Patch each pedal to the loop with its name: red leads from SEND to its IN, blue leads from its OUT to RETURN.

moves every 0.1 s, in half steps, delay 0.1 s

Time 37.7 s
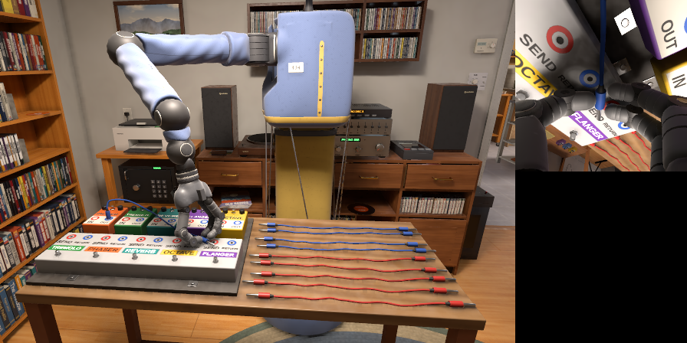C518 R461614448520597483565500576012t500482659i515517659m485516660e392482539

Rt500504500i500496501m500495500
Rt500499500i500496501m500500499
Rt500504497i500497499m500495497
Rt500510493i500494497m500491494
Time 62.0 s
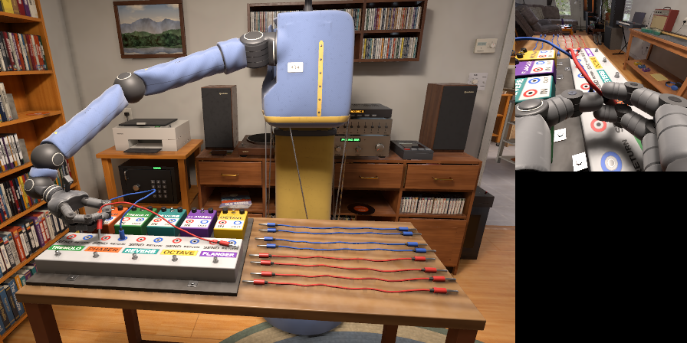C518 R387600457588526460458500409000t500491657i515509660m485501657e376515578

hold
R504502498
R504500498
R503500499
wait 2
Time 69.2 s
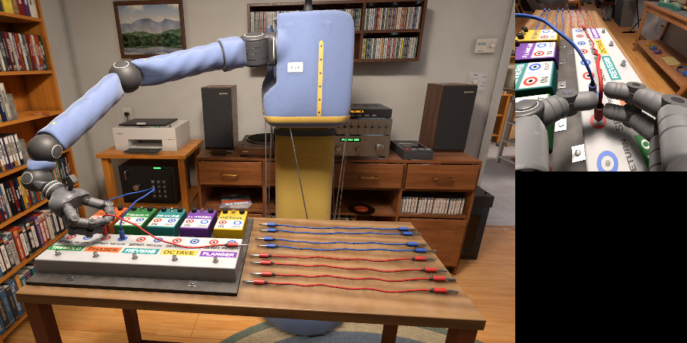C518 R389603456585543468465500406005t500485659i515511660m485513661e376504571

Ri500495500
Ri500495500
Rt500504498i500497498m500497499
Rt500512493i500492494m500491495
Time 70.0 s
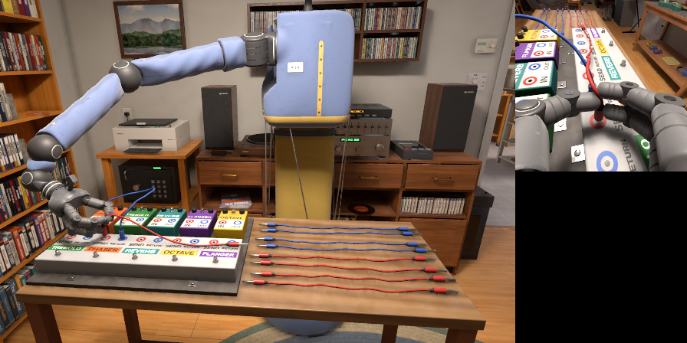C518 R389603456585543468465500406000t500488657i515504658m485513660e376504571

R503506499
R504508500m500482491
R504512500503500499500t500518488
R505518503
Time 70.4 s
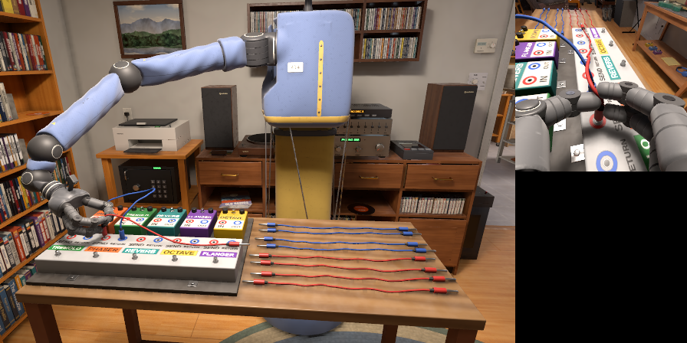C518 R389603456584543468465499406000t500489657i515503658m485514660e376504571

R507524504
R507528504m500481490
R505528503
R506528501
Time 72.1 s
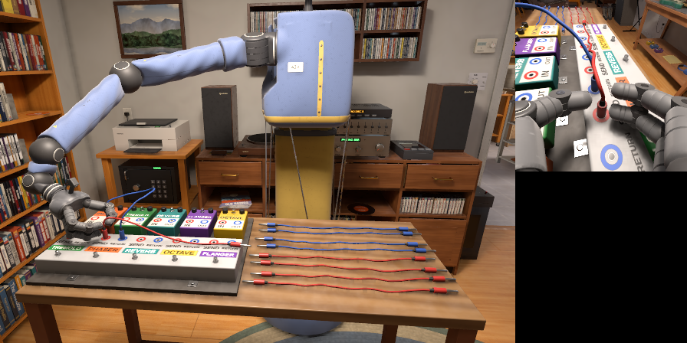C518 R388606457584543468465500406022t500477659i515521660m485521660e376504571

R484436504475484518500i500498500m500499500
R490420501468478525500e482428526
R497412501466474526500e485430521
R497410498465472528500e488430521
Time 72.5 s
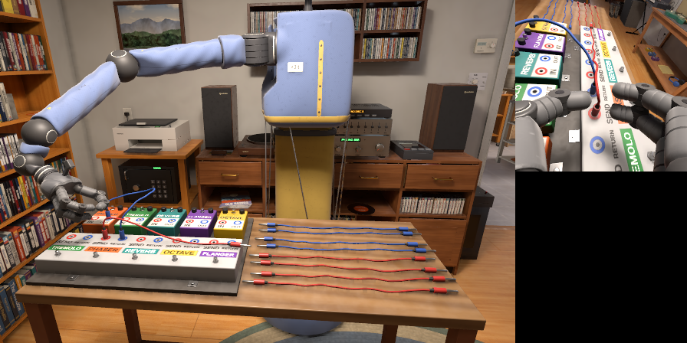C518 R383592459582548470476480405023t500477659i515522660m485522660e373492575

R496406500462468528500e491430518
R496400500462464528500e495432509
R504406498461462530500e496436511
R519424495462460528500e497444510
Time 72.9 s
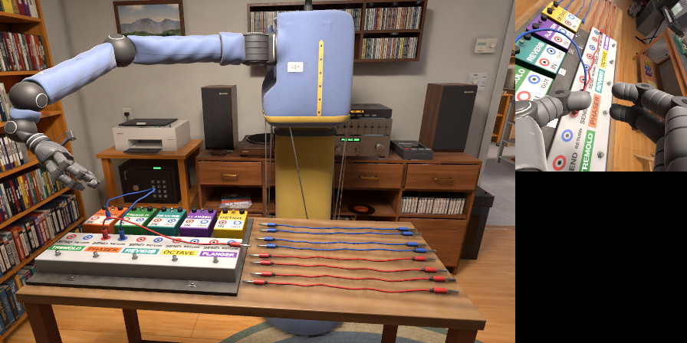C518 R382571460577557472504452413023t500477659i515522660m485522660e372478578

R543448491462458528500
R572486485464456529500
R596510481463454531500
R608524479461454530500
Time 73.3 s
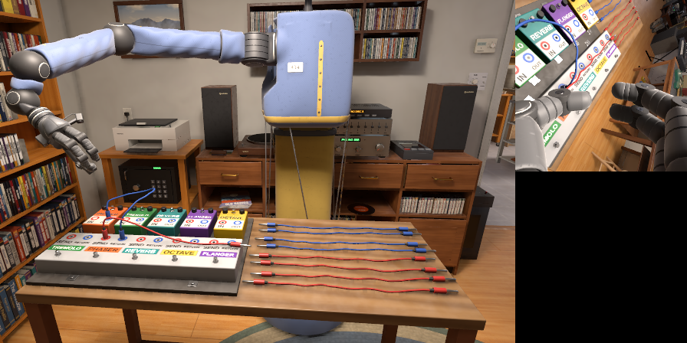C518 R390560458571566477540434436023t500477659i515522660m485522660e372468579

R611528478462452528500
R614528478462448528500e506478490
R614528478465448528500e512476479
R616530479467448527500e508498479
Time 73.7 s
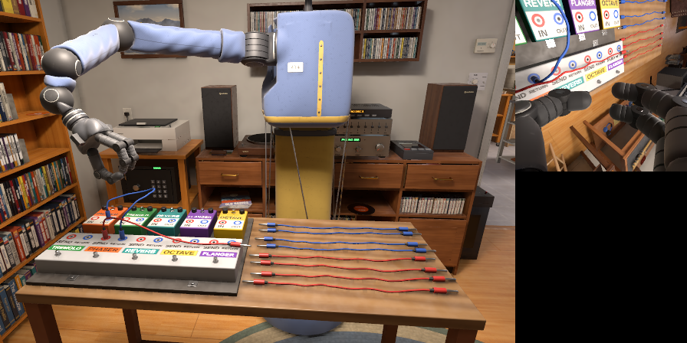C518 R413565454563575481571434477023t500477659i515522660m485522660e373464575

R613532479468446525500e513500471
R613530479468444525500
R614530478469444524500
R614528478472442523500
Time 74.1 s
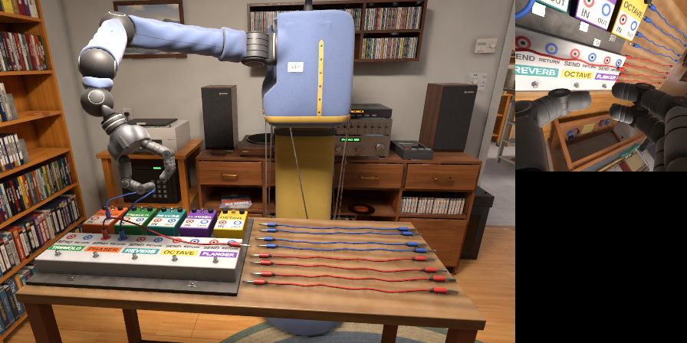C518 R437572450554583486583450524023t500477659i515522660m485522660e379462563

R614530478475440522500
R616532479475440522500e537496443
R608536479478440522500
R595546482479438520500
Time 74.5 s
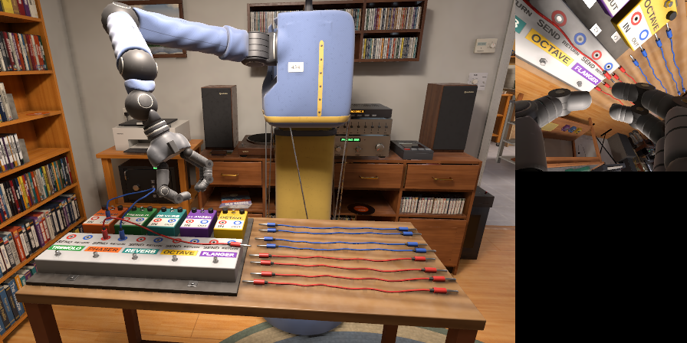C518 R461578445544589491570472566023t500477659i515522660m485522660e390459545

R579560485481436519500
R561578488484438518500e540524449
R543582491485444517500
R525578494487452513500e520534475
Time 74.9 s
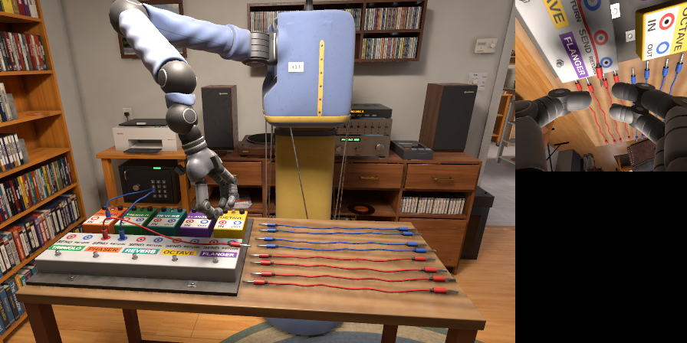C518 R478590442534594497533491594023t500477659i515522660m485522660e404460528

R515566495492462509500e508538486
R508550498496474507500e500530496
R507532497497484505500
R505514496
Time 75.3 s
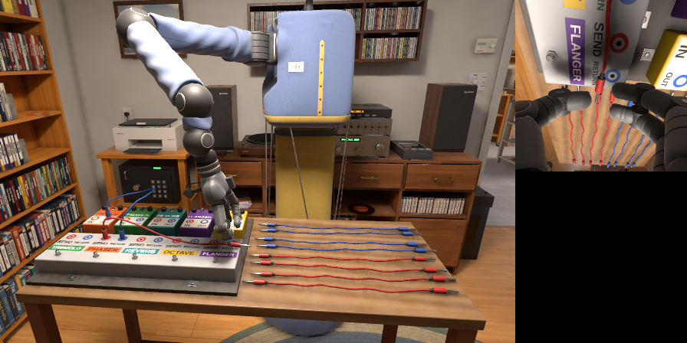C518 R482604442527596500505499600023t500477659i515522660m485522660e410468520

hold
R501502498500500500500
hold
hold
R505514496500508500500
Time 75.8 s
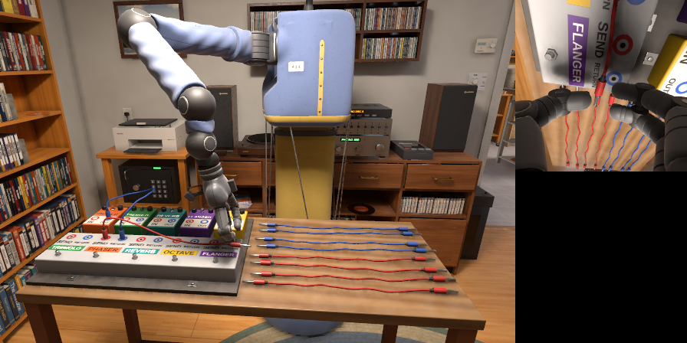C518 R482605442526597500502500600023t500477659i515522660m485522660e411468519

R507524497500518500500
R508532498500522500500
R508532498499522502500
R505532499499514502500
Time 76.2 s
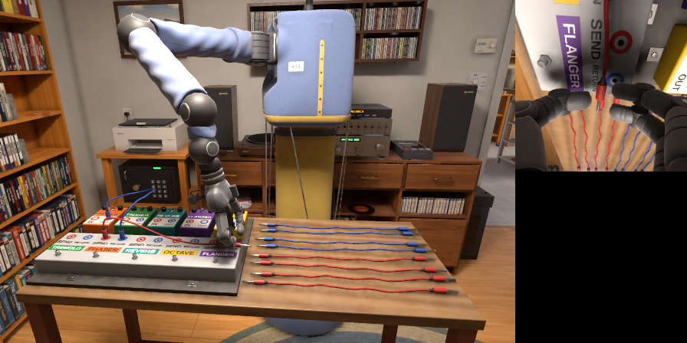C518 R484610442526597496514500599023t500477659i515522660m485522660e411472520

R504530498500506500500
hold
R502508497
hold
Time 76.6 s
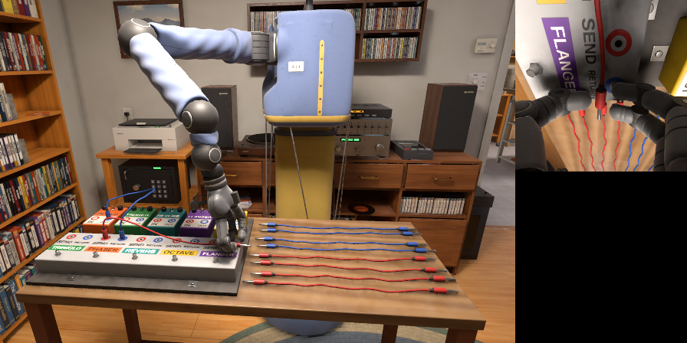C518 R484614442525597495519500598023t500477659i515522659m485522660e411475519

hold
Rt500504500i500497501m500496500
Rt500505500i500496501m500495500
Rm500495500
Rt500503500i500496501m500495500
Rt500503500i500501501m500495500
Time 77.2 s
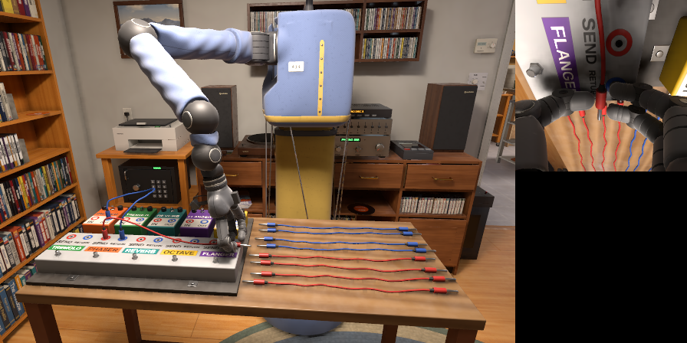C518 R484614442525597495519500598015t500481659i515519659m485517660e411475519

Rt500503500m500495500
Rt500504500m500495500
Rt500499500m500498500
Rt500504497i500497499m500496497
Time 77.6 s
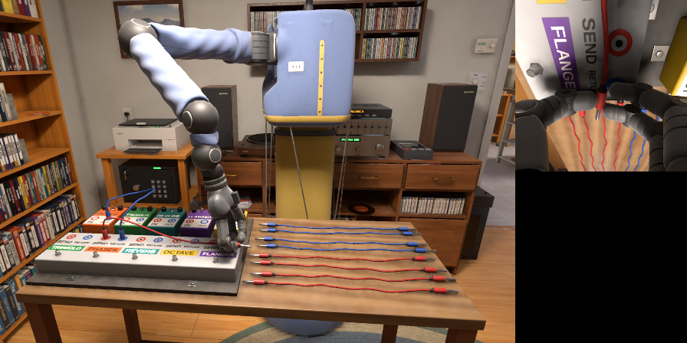C518 R484614442525597495519500598009t500484659i515519659m485513661e411475519

Rt500509493i500492497m500492494
R501504498t500514491i500489495m500488492
R501488498t500511493i500493497m500488493
R499470497500502500500t500509495i500496499m500489494
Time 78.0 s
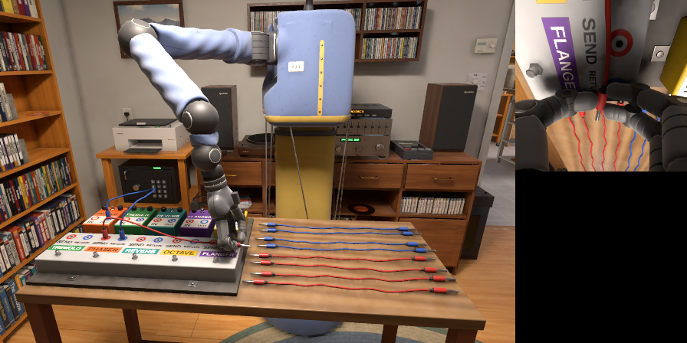C518 R484614442525597495519500598007t500485658i515515658m485514660e411476519

R493456500504512498500e463468534
R486448503506522494500t500509495e454472545
R477440507508536491500e440474560
R470432510511548490500e430482573
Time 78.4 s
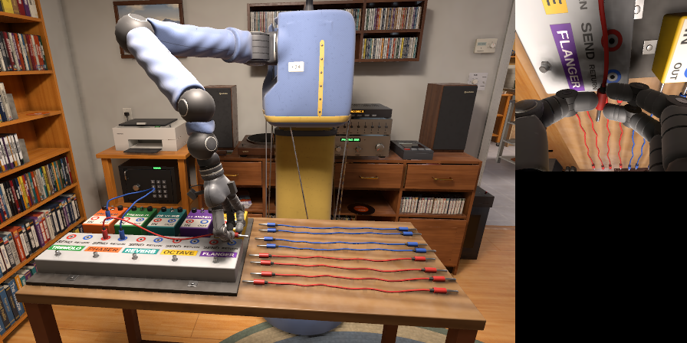C518 R482605442527596494527498596007t500485658i515515658m485513660e407471523

R462424512513558487500t500510494i500495498m500488493e427486582
R457428516517562484500t500512493i500494497m500487492e426490588
R447432517518564483500t500513492i500493497m500485492e422494598
R437450523520562482500e425504602
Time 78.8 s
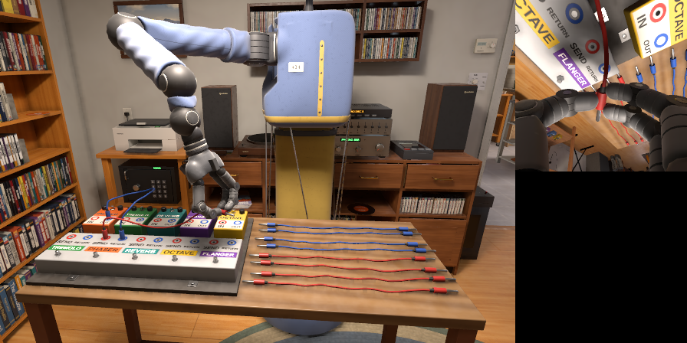C518 R474588445533594490563486576007t500485658i515515658m485513660e395468537

R425466527521560480500t500514492i500492497m500484492e425512609
R417476529521560480500m500484491e430514612
R412482533521560480500
R410482532524560479500
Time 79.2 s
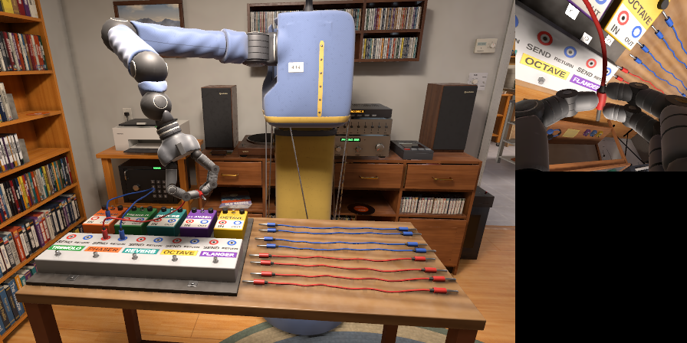C518 R459579452541590486586467538006t500485659i515514659m485513661e382470555

R409484534527560479500
R411484531527558479500
R410484532527558479500e459512606
R412484533528556477500e464506602
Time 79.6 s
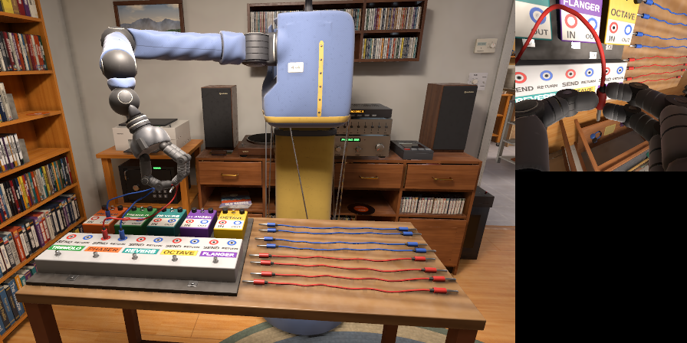C518 R439574460548586482586450490006t500485659i515514659m485513661e373474574

R412484533529556475500
R412486533531556476500
R410482532532554475500
R410482532532552475500
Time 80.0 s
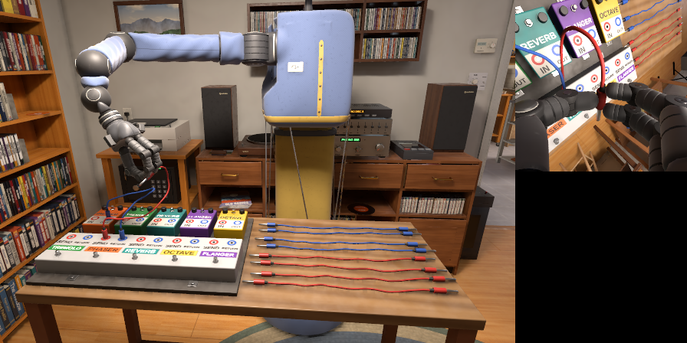C518 R420570468554581478562443446006t500485659i515514659m485513661e368476591

R410484532534552474500
R413484532534552474500
R413482532535550472500
R412484533538548472500e493500547
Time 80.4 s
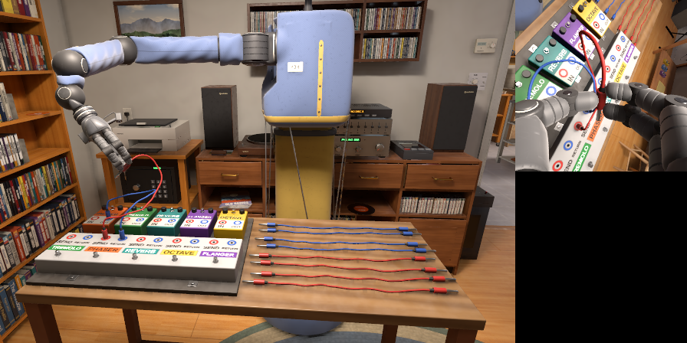C518 R400565476561575474524452416006t500485659i515514659m485513661e365478603

R413484532538548472500e494498541
R411482531538548472500e497504536
R417490529538544472500e497502521
R426504526536540471500e498504508
